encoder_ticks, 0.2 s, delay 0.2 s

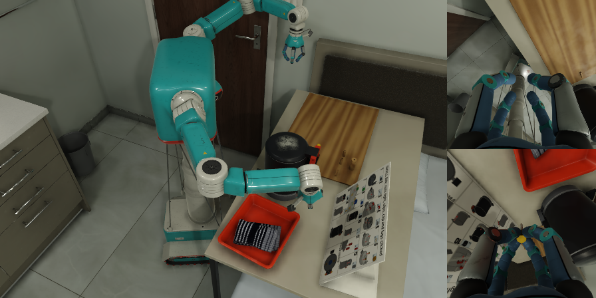R joints 31 89 -30 83 -68 77 96, 441 -524 230, 19 36 -91, 6 92 38, 8, tips 0 -10 122, 11 0 123, 0 11 123, -11 0 123. L joints 101 56 -84 87 -71 90 34, 499 221 342, -1 0 -100, 96 -29 -1, 28, tips 0 21 123, 20 0 123, 0 -20 123, -20 0 123. Torso joints 497. Base. Camera 149 -1298 1239, 0 72 -70, 100 -3 -3
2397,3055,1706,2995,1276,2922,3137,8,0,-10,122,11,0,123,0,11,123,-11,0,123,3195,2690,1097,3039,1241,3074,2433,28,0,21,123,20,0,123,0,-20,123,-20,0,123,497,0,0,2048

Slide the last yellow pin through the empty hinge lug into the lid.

2229,3004,1850,2991,1542,2813,2946,0,0,5,114,-10,-2,109,0,-12,109,10,-2,109,3195,2690,1096,3038,1240,3074,2432,28,0,21,123,21,0,124,0,-20,123,-21,0,123,497,-1,0,2046
